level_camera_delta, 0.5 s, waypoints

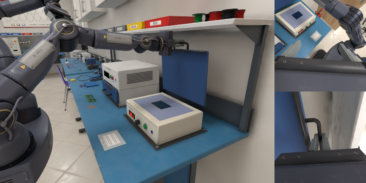R 220 37 845, 90 2 44, 2 -100 1, 10. L -347 -60 856, 55 68 -48, -45 -24 -86, 110. Camera 1254, -1 32 95, 100 3 0

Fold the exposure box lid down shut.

R400530450493500514490 L499500499500500500500
